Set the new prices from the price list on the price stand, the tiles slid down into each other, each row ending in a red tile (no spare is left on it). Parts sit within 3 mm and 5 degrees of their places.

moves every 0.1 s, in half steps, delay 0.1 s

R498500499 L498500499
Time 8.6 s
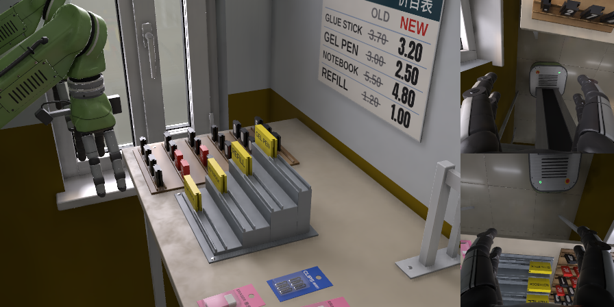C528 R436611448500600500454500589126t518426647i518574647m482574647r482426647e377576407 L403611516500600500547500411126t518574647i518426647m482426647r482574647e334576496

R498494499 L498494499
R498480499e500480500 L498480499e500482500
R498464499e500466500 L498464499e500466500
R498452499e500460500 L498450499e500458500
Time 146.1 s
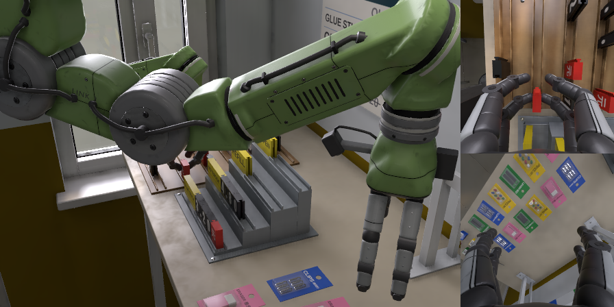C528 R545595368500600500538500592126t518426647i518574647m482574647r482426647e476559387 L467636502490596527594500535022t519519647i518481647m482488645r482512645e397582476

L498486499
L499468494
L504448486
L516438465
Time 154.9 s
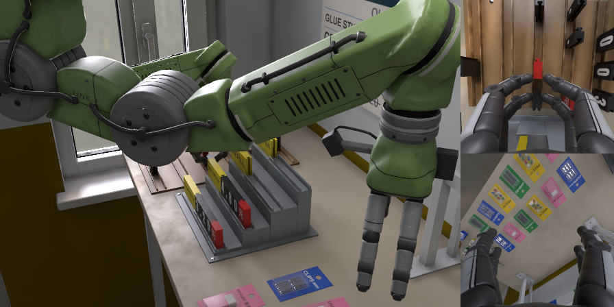C528 R545595368500600500538500592126t518426647i518574647m482574647r482426647e476559387 L482635508490595528593500536018t519518646i518484645m482483645r482516646e413581479

hold
Lm500509501r500492501
Lm500515495r500485495
Lm500516494r500484494
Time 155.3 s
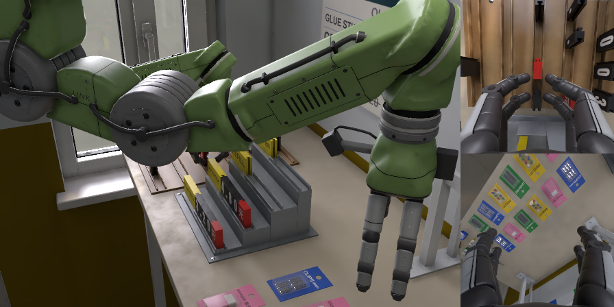C528 R545595368500600500538500592126t518426647i518574647m482574647r482426647e476559387 L482635508490595528593500536023t519520647i518481646m482485647r482515647e412581479

Lm500517493r500484493
Lm500516492r500484492
hold
hold
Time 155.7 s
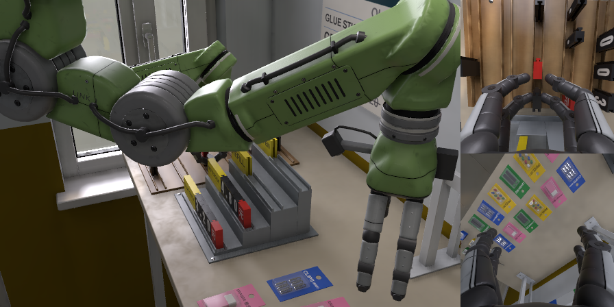C528 R545595368500600500538500592126t518426647i518574647m482574647r482426647e476559387 L482635508490595528593500536023t519520647i518480646m482488645r482512645e412581479

Lm500516493
hold
hold
L498494499
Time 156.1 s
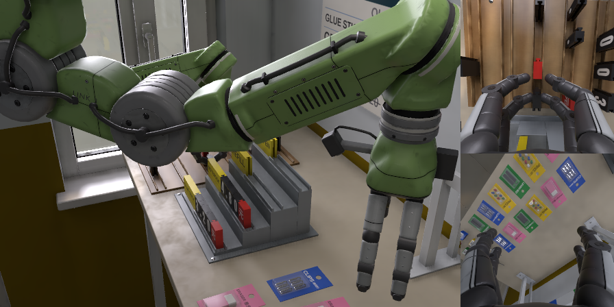C528 R545595368500600500538500592126t518426647i518574647m482574647r482426647e476559387 L482635508490595528593500536023t519520647i518480646m482487645r482512645e412581479

L498484499
L501462496
L505440489
L514426471
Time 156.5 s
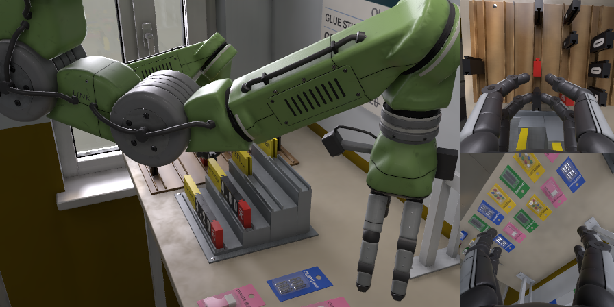C528 R545595368500600500538500592126t518426647i518574647m482574647r482426647e476559387 L483628507490596528593499536023t519520647i518480646m482487645r482512645e413579479

L526420453
L532420440
L537426433
L543438428
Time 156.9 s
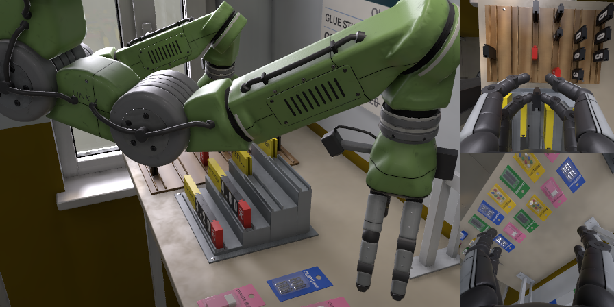C528 R545595368500600500538500592126t518426647i518574647m482574647r482426647e476559387 L490611495490595528593499536023t519520647i518480646m482487645r482512645e421570477

L549452422
L551472419
L548488419
L537500436498502499500
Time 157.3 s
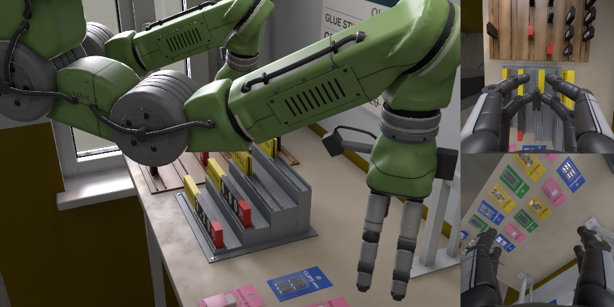C528 R545595368500600500538500592126t518426647i518574647m482574647r482426647e476559387 L501604477489595529593500536023t519520647i518480646m482487645r482512645e433562471

L527506455
L513508477
L503506492
L497502501498500499500
